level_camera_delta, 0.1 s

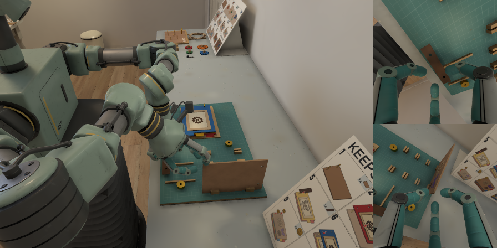R 18 483 464, 65 76 5, 7 0 -100, 27, tips 0 -22 147, 18 11 146, -18 11 147. L -86 577 592, 1 100 -10, 100 0 8, 39, tips 0 30 133, 23 -13 132, -23 -13 132. Base. Camera 626, -1 62 79, 100 2 0

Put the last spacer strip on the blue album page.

R500501500500500500501t500500499i501500500m500500500 L499501498499502501501t500498500i502499501m498499501 B500500500
